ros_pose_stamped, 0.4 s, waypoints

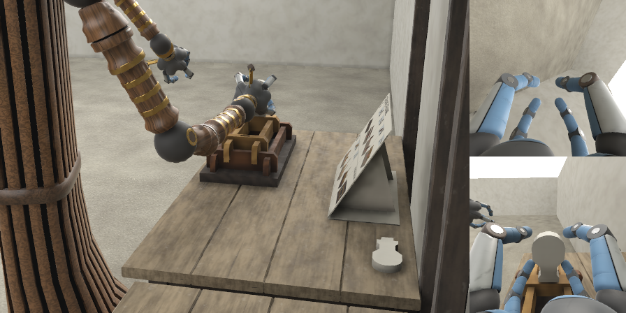R 573 427 1000, 30 95 0, 67 -21 -71, 94, tips 0 -56 178, 54 0 178, 0 58 179, -56 0 179. L 302 926 979, 26 81 -53, -76 51 40, 51, tips 0 35 179, 36 0 179, 0 -36 179, -35 0 179. Base. Camera 294 -1710 1500, 9 94 -33, 100 -9 0
right_pose: {position: {x: 0.5728, y: 0.4271, z: 1.0004}, orientation: {x: -0.689, y: -0.165, z: -0.363, w: 0.605}}
right_gripper: {position: 0.0936}
right_thumb: {thumb_x: 0.0000, thumb_y: -0.0555, thumb_z: 0.1785}
right_index: {index_x: 0.0543, index_y: 0.0004, index_z: 0.1784}
right_middle: {middle_x: 0.0000, middle_y: 0.0577, middle_z: 0.1787}
right_ring: {ring_x: -0.0565, ring_y: 0.0004, ring_z: 0.1786}
left_pose: {position: {x: 0.3016, y: 0.9256, z: 0.9793}, orientation: {x: -0.329, y: 0.810, z: 0.372, w: 0.311}}
left_gripper: {position: 0.0513}
left_thumb: {thumb_x: 0.0000, thumb_y: 0.0353, thumb_z: 0.1787}
left_index: {index_x: 0.0356, index_y: 0.0002, index_z: 0.1790}
left_middle: {middle_x: 0.0000, middle_y: -0.0355, middle_z: 0.1791}
left_ring: {ring_x: -0.0353, ring_y: 0.0005, ring_z: 0.1791}
base: {forward: 0.0000, left: 0.0000, turn_left: 0.000}

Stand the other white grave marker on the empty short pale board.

right_pose: {position: {x: 0.5720, y: 0.4246, z: 1.0013}, orientation: {x: -0.689, y: -0.165, z: -0.363, w: 0.605}}
right_gripper: {position: 0.0944}
right_thumb: {thumb_x: 0.0000, thumb_y: -0.0554, thumb_z: 0.1791}
right_index: {index_x: 0.0553, index_y: 0.0004, index_z: 0.1786}
right_middle: {middle_x: 0.0000, middle_y: 0.0555, middle_z: 0.1788}
right_ring: {ring_x: -0.0552, ring_y: 0.0004, ring_z: 0.1787}
left_pose: {position: {x: 0.3016, y: 0.9254, z: 0.9793}, orientation: {x: -0.329, y: 0.810, z: 0.372, w: 0.311}}
left_gripper: {position: 0.0515}
left_thumb: {thumb_x: 0.0000, thumb_y: 0.0351, thumb_z: 0.1783}
left_index: {index_x: 0.0353, index_y: -0.0001, index_z: 0.1787}
left_middle: {middle_x: 0.0003, middle_y: -0.0353, middle_z: 0.1788}
left_ring: {ring_x: -0.0351, ring_y: 0.0004, ring_z: 0.1788}
